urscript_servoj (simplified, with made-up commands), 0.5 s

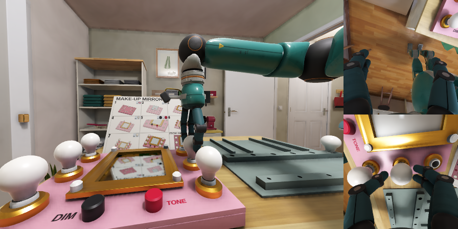R joints 96 68 -58 116 -85 97 -97, 447 -182 97, 0 0 -100, 97 -23 0, 52, tips 0 -35 145, 12 34 146, -12 34 147. L joints 28 121 21 127 -52 90 -40, 320 301 218, 0 0 -100, 0 -100 0, 126, tips 0 75 145, 12 -74 147, -12 -74 147. Torso joints 416. Base. Head -20 2. Camera 186 -31 177, 94 -34 -3, -34 -94 0
right: servoj([1.6731, 1.1885, -1.0133, 2.0207, -1.4759, 1.6956, -1.6921])
right: rq_move(150)
right: set_thumb([0.000, -0.035, 0.145])
right: set_index([0.012, 0.034, 0.146])
right: set_middle([-0.012, 0.034, 0.147])
left: servoj([0.4812, 2.1039, 0.3677, 2.2232, -0.9039, 1.5764, -0.7000])
left: rq_move(0)
left: set_thumb([0.000, 0.075, 0.145])
left: set_index([0.012, -0.074, 0.147])
left: set_middle([-0.012, -0.074, 0.147])
set_torso([0.416])
set_base([0.000, 0.000, 0.0000])
set_head([-0.3465, 0.0284])

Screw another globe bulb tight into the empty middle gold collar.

right: servoj([1.6711, 1.1882, -1.0107, 2.0211, -1.4767, 1.6970, -1.7269])
right: rq_move(203)
right: set_thumb([0.000, -0.015, 0.141])
right: set_index([0.012, 0.018, 0.144])
right: set_middle([-0.012, 0.018, 0.144])
set_base([0.000, 0.000, -0.0002])
